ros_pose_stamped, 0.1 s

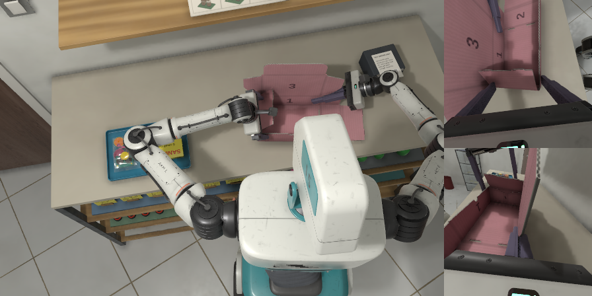R 554 -97 886, 2 88 -47, 100 -1 2, 3. L 462 96 927, 34 -28 -90, -94 -12 -32, 126. Base. Camera -185 132 2240, 38 7 -92, 2 -100 -7
right_pose: {position: {x: 0.5543, y: -0.0971, z: 0.8858}, orientation: {x: -0.607, y: -0.606, z: -0.372, w: 0.355}}
right_gripper: {position: 0.0025}
left_pose: {position: {x: 0.4624, y: 0.0965, z: 0.9269}, orientation: {x: -0.714, y: 0.662, z: -0.226, w: 0.017}}
left_gripper: {position: 0.1265}
base: {forward: 0.0000, left: 0.0000, turn_left: 0.000}

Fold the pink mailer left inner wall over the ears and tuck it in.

right_pose: {position: {x: 0.5527, y: -0.0963, z: 0.8832}, orientation: {x: -0.607, y: -0.612, z: -0.364, w: 0.353}}
right_gripper: {position: 0.0000}
left_pose: {position: {x: 0.4674, y: 0.0735, z: 0.9220}, orientation: {x: -0.695, y: 0.697, z: -0.176, w: -0.005}}
left_gripper: {position: 0.1264}
base: {forward: -0.0001, left: 0.0000, turn_left: 0.000}
